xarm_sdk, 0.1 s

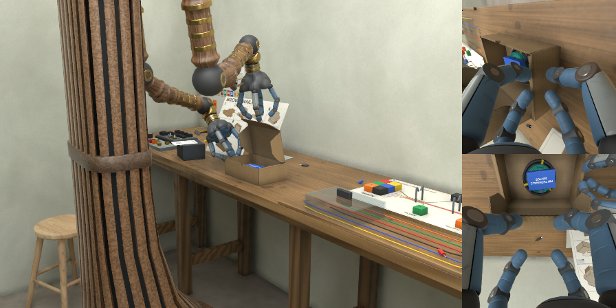R 540 53 262, 19 0 -98, 64 76 13, 70, tips 0 -47 178, 43 0 177, 0 43 177, -43 0 177. L 482 181 72, 6 -73 -68, -74 43 -52, 36, tips 0 28 179, 29 0 179, 1 -27 179, -28 0 179. Base. Camera -645 -1663 594, 51 83 -23, 85 -52 -1
right.set_servo_cartesian([540.4, 53.4, 261.7, 172.6, 8.2, 138.8])
right.set_gripper_position(306)
right.move_thumb(0.0, -47.1, 177.7)
right.move_index(42.6, 0.1, 177.0)
right.move_middle(0.1, 42.9, 176.7)
right.move_ring(-42.6, 0.0, 176.8)
left.set_servo_cartesian([481.8, 181.3, 71.9, -142.5, -30.8, -141.5])
left.set_gripper_position(157)
left.move_thumb(0.0, 28.4, 179.2)
left.move_index(28.7, -0.4, 179.1)
left.move_middle(0.5, -27.4, 178.5)
left.move_ring(-27.7, 0.0, 178.9)
base.move(0.0, 0.0, 0.0)

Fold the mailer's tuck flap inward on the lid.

right.set_servo_cartesian([530.1, 53.3, 244.8, 173.8, 6.1, 139.0])
right.set_gripper_position(346)
right.move_thumb(0.0, -50.5, 179.7)
right.move_index(49.7, 0.1, 179.2)
right.move_middle(0.1, 49.7, 178.9)
right.move_ring(-49.4, 0.0, 178.9)
left.set_servo_cartesian([480.8, 181.6, 60.5, -144.5, -30.1, -140.3])
left.set_gripper_position(145)
left.move_thumb(0.0, 28.7, 179.1)
left.move_index(15.0, 10.3, 173.2)
left.move_middle(-13.9, -24.2, 177.6)
left.move_ring(-28.0, 0.0, 179.0)
base.move(0.1, -0.1, 0.0)
